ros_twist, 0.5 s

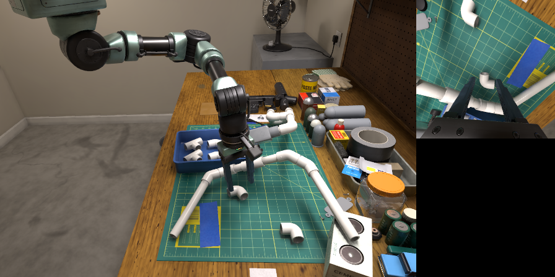R 246 -342 69, 11 -4 -99, -93 36 -11, 48. Camera -163 -708 563, 54 64 -54, 74 -67 -5

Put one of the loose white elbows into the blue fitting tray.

twist: {linear: {x: 0.007, y: 0.001, z: -0.017}, angular: {x: -0.01, y: 0.00, z: 0.02}}
gripper: {position: 0.048}
